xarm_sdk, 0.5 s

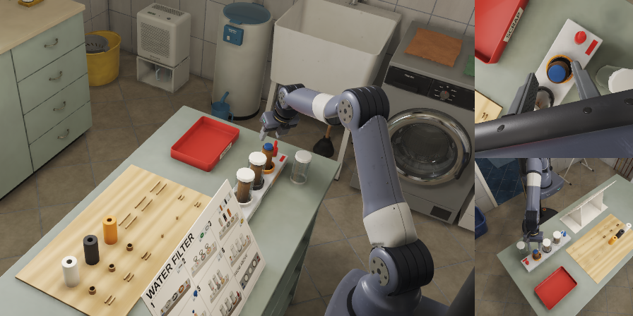R 545 -442 175, 29 -26 -92, -68 -74 0, 48. Base. Camera 155 884 1198, 27 -72 -64, -90 -43 10
arm.set_servo_cartesian([544.9, -441.7, 175.1, -179.8, -22.7, -42.7])
arm.set_gripper_position(372)
base.move(0.0, 0.0, 0.0)

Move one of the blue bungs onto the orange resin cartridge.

arm.set_servo_cartesian([544.4, -442.4, 155.4, -179.8, -22.8, -42.5])
